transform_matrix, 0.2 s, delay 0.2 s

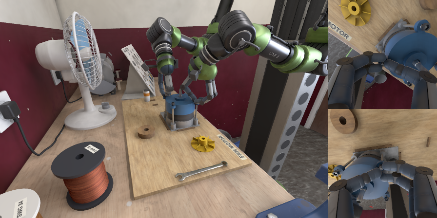R 543 39 108, 0 4 -100, -9 -100 -4, 0, tips 0 -10 128, 12 8 131, -12 2 129. L 467 135 106, 6 -7 -100, 59 -80 9, 0, tips 0 12 128, 12 -2 129, -12 -7 130. Base. Camera 721 562 322, -27 -86 -44, -95 32 -3
right matrix: 0.996 -0.092 -0.003 0.543 -0.092 -0.995 0.040 0.039 -0.006 -0.039 -0.999 0.108; gripper: 0.000; thumb: 0.000 -0.010 0.128; index: 0.012 0.008 0.131; middle: -0.012 0.002 0.129
left matrix: 0.804 0.592 0.056 0.467 0.595 -0.800 -0.074 0.135 0.001 0.093 -0.996 0.106; gripper: 0.000; thumb: 0.000 0.012 0.128; index: 0.012 -0.002 0.129; middle: -0.012 -0.007 0.130
base: 0.000 0.000 0.000

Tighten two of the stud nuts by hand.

right matrix: 0.843 -0.538 0.026 0.544 -0.538 -0.842 0.039 0.043 0.001 -0.047 -0.999 0.107; index: 0.012 0.008 0.130; middle: -0.012 0.002 0.128
left matrix: 0.988 0.151 0.012 0.470 0.151 -0.983 -0.104 0.133 -0.004 0.104 -0.995 0.107; thumb: 0.000 0.011 0.127
